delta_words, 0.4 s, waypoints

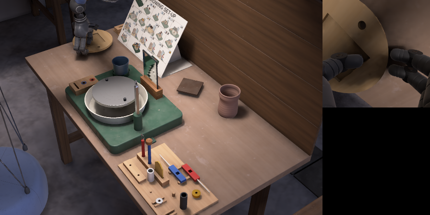R -388 1310 1992, 3 99 14, -26 14 -96, 44, tips 0 -34 158, 15 33 160, -15 33 160. Base. Camera 2106, 0 65 76, 100 0 0

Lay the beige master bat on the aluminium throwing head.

R down 7 tipaway 0 close 5t500505500i500496500m500496500 B500500500
